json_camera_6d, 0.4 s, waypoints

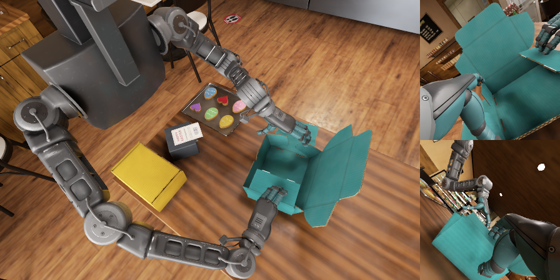R 204 194 768, 64 -13 76, 13 -95 -27, 65, tips 15 7 125, 21 88 126, 4 86 125, -13 87 122. L 258 0 871, 21 58 79, -88 -24 41, 96, tips 16 36 106, 21 -130 107, 4 -131 108, -13 -131 104. Base. Camera 839, -14 -56 -82
{"right": {"position": [0.204, 0.194, 0.768], "rotation": [-0.759, -0.269, 0.593, 0.128, -0.955, -0.269], "gripper": 0.065, "thumb": [0.015, 0.007, 0.125], "index": [0.021, 0.088, 0.126], "middle": [0.004, 0.086, 0.125], "ring": [-0.013, 0.087, 0.122]}, "left": {"position": [0.258, 0.000, 0.871], "rotation": [-0.422, 0.782, -0.458, -0.882, -0.237, 0.408], "gripper": 0.096, "thumb": [0.016, 0.036, 0.106], "index": [0.021, -0.130, 0.107], "middle": [0.004, -0.131, 0.108], "ring": [-0.013, -0.131, 0.104]}, "base": [0.000, 0.000, 0.000]}

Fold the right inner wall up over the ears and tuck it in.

{"right": {"position": [0.204, 0.196, 0.770], "rotation": [-0.759, -0.270, 0.593, 0.131, -0.955, -0.268], "gripper": 0.063, "thumb": [0.015, 0.007, 0.125], "index": [0.021, 0.084, 0.125], "middle": [0.004, 0.086, 0.125], "ring": [-0.012, 0.087, 0.122]}, "left": {"position": [0.266, 0.004, 0.877], "rotation": [-0.364, 0.798, -0.481, -0.879, -0.123, 0.461], "gripper": 0.096, "thumb": [0.016, 0.036, 0.106], "index": [0.021, -0.130, 0.107], "middle": [0.004, -0.131, 0.108], "ring": [-0.013, -0.131, 0.104]}, "base": [0.000, 0.000, 0.000]}
